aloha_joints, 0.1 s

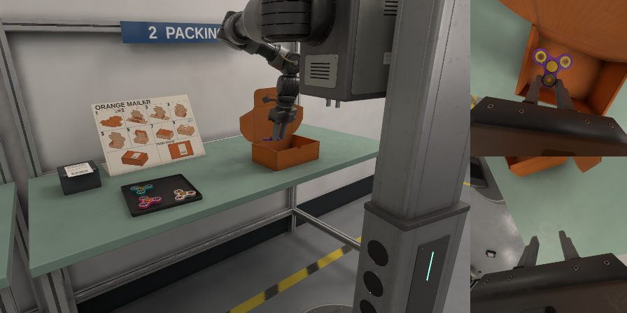R joints 108 33 -125 102 -62 10 -124, 529 -279 210, 0 0 -100, 98 18 0, 41. L joints 92 -2 -118 103 -69 -15 31, 461 40 117, 20 7 -98, 29 -96 -1, 28. Torso joints 848. Base. Camera -543 632 434, 88 -35 -32, -38 -92 -3
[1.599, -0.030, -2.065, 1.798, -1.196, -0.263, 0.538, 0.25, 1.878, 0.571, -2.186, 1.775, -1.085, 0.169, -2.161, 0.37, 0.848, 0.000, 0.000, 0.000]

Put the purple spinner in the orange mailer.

[1.589, -0.175, -2.063, 1.601, -1.195, -0.251, 0.444, 0.00, 1.885, 0.574, -2.186, 1.778, -1.087, 0.174, -2.161, 0.37, 0.844, 0.000, 0.000, 0.000]
